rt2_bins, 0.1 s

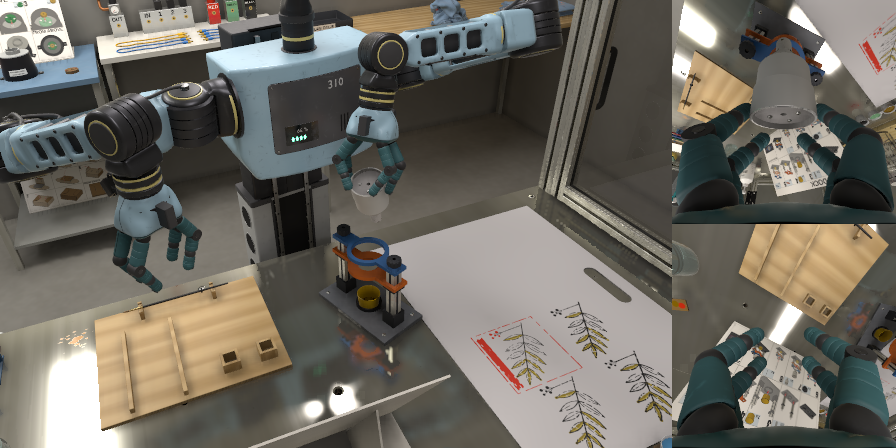R 338 -378 304, 0 0 -100, -40 92 0, 41, tips 19 -28 131, 19 29 131, -19 29 131, -19 -28 131. L 303 -11 307, 16 -26 -95, 83 55 -1, 61, tips 19 38 131, 19 -39 131, -19 -24 130, -19 23 129. Base. Camera 998 -445 794, -72 39 -57, 49 87 -4

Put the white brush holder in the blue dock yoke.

0 128 128 128 128 128 128 163 128 128 128 128 128 128 128 128 128 128 128 128 127 128 128 118 126 104 150 128 128 128 128 128 128 128 128 128 128 128 128 128 128 128
